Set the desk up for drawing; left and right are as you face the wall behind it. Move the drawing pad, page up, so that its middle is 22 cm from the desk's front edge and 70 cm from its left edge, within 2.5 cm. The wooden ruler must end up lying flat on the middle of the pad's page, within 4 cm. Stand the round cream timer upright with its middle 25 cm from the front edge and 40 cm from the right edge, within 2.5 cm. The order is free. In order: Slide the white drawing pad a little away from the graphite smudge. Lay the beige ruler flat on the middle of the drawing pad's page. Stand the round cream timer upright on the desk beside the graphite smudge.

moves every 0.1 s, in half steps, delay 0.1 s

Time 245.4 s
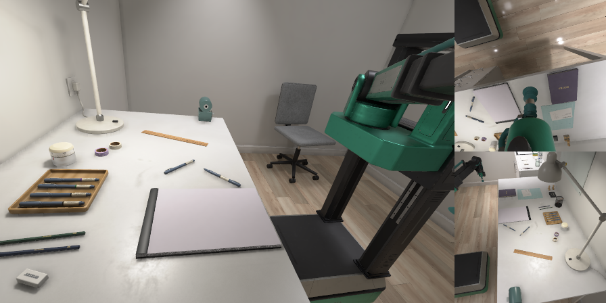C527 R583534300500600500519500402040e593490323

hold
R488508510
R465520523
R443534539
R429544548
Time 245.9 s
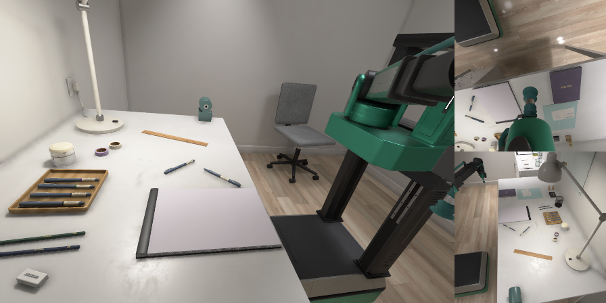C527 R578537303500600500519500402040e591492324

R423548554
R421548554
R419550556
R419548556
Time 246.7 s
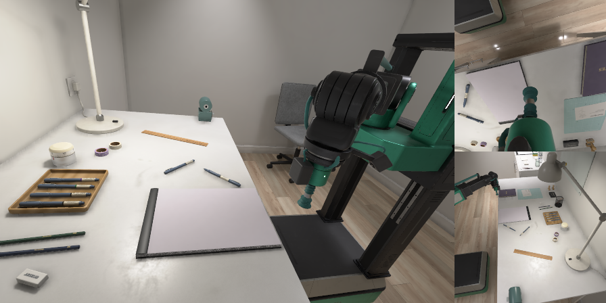C527 R545558325500600500519500402040e563509343

R419550556
R419550554
R419550554
R417550556
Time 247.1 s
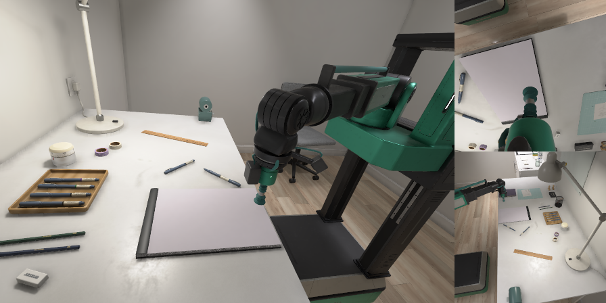C527 R528568336500600500519500402040e548518352

R421550556
R423552554
R431554546
R443554537
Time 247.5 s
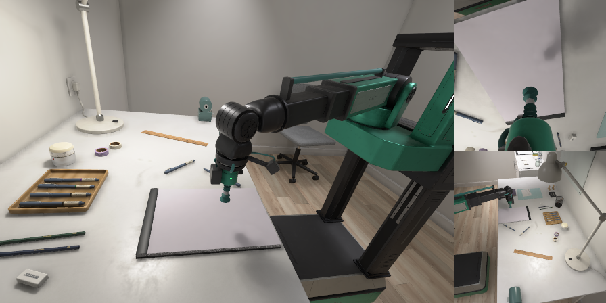C527 R511579347500600500519500402040e533527361

R465540523
R486518512
hold
hold
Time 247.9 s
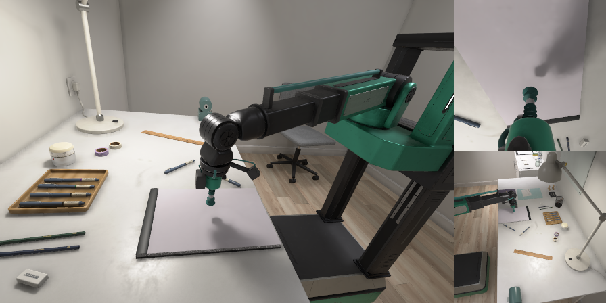C527 R504586351500600500519500402040e525534365

R500502500500500500460
R500516500
R500530500
R500536500
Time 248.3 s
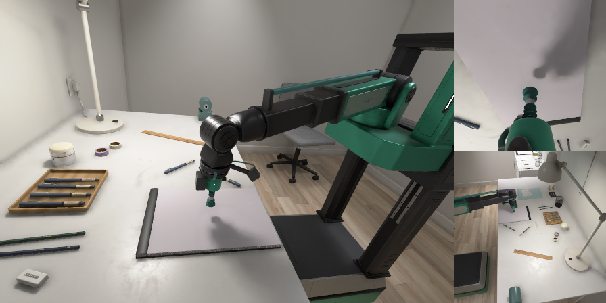C527 R505588352500600500519500402040e525535365

R500536500
R500530500
R500522500
R500512500
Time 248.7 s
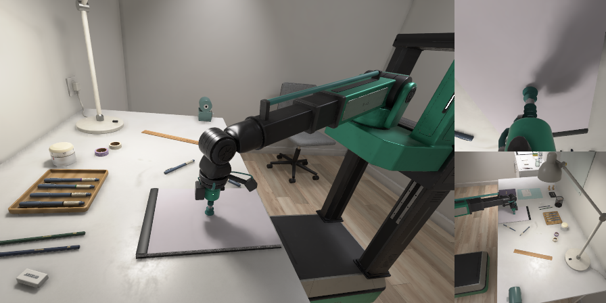C527 R504595352500600500519500402000e525541365

hold
hold
R500500500
R498492496
R494482486
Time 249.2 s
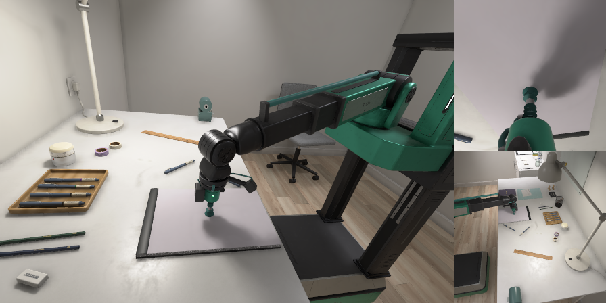C527 R504596351500600500519500402000e525542365

R487478468
R479484451
R474490437
R472492433
